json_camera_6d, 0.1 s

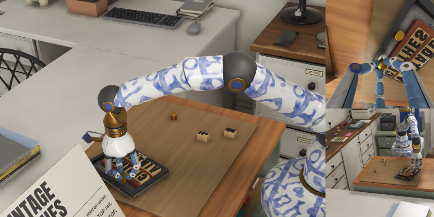R -115 186 1426, 6 83 55, 71 -42 57, 15, tips 0 -10 146, 16 9 147, -16 9 146. Base. Camera 988, -5 -84 -54
{"arm": {"position": [-0.115, 0.186, 1.426], "rotation": [-0.707, -0.356, 0.611, 0.705, -0.424, 0.569], "gripper": 0.015, "thumb": [0.000, -0.010, 0.146], "index": [0.016, 0.009, 0.147], "middle": [-0.016, 0.009, 0.146]}, "base": [0.000, 0.000, 0.000]}

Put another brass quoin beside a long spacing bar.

{"arm": {"position": [-0.114, 0.189, 1.428], "rotation": [-0.707, -0.357, 0.611, 0.706, -0.423, 0.569], "gripper": 0.000, "thumb": [0.000, -0.007, 0.145], "index": [0.004, 0.006, 0.142], "middle": [-0.004, 0.006, 0.141]}, "base": [0.000, 0.000, 0.000]}
